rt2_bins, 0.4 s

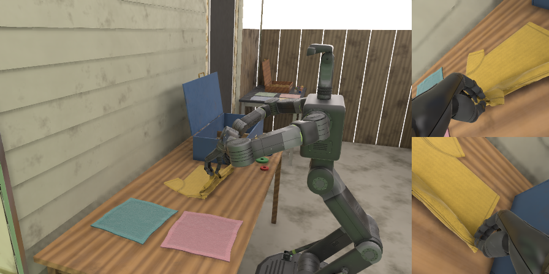R 465 -127 845, -29 0 -96, 96 1 -29, 0, tips 15 45 123, 21 57 125, 4 54 124, -12 51 122, -27 53 109. L 469 128 891, -17 0 -99, -99 -1 17, 2, tips 16 -45 121, 21 -62 124, 4 -63 124, -12 -61 121, -27 -63 109. Base. Camera -1 1545 1572, 33 -89 -31, -94 -35 1

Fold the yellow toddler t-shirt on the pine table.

0 116 128 120 128 132 128 255 128 128 128 128 128 128 128 127 127 128 128 128 128 128 128 112 128 115 128 128 128 255 128 128 128 128 128 128 128 128 128 128 128 128 128 128 128 128 128 128
